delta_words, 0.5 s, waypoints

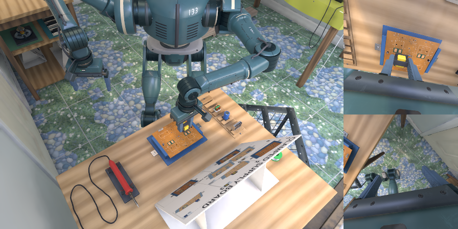R -282 656 618, 0 100 0, -100 0 0, 110. L 61 771 529, 0 100 0, -81 0 -59, 35. Base. Camera 852, 1 80 60, 100 -1 0

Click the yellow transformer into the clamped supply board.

R right 0 tipaway 0 L left 39 down 14 near 59 tipright 1 close 11 B500500500
